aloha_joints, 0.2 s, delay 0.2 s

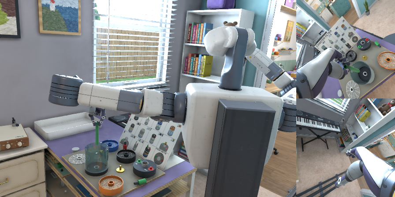R joints 94 35 -56 92 -116 103 -134, 606 -179 490, 0 0 -100, 100 0 0, 96, tips 15 -12 123, 21 106 124, 4 106 125, -13 107 122, -28 104 102. L joints 62 113 -72 101 135 -68 -77, 325 530 276, 0 0 -100, -56 83 0, 8, tips 15 -34 124, 24 -56 125, 6 -59 125, -10 -43 56, -22 -41 51. Torso joints 743. Camera -760 261 710, 97 2 -26, 4 -100 7
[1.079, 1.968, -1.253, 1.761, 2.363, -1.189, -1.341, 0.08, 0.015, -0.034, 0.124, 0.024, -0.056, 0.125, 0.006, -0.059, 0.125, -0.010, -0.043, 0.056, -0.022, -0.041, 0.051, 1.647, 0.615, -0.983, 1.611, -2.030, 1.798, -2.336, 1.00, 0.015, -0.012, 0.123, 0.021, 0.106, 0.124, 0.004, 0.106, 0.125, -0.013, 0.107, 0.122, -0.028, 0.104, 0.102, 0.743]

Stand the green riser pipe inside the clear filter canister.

[1.073, 1.949, -1.351, 1.765, 2.365, -1.097, -1.412, 0.00, 0.016, -0.044, 0.121, 0.023, -0.051, 0.123, 0.006, -0.053, 0.123, -0.010, -0.042, 0.056, -0.021, -0.041, 0.051, 1.648, 0.613, -0.984, 1.609, -2.030, 1.799, -2.336, 1.00, 0.015, -0.012, 0.123, 0.021, 0.106, 0.124, 0.004, 0.106, 0.125, -0.013, 0.107, 0.122, -0.028, 0.104, 0.102, 0.743]
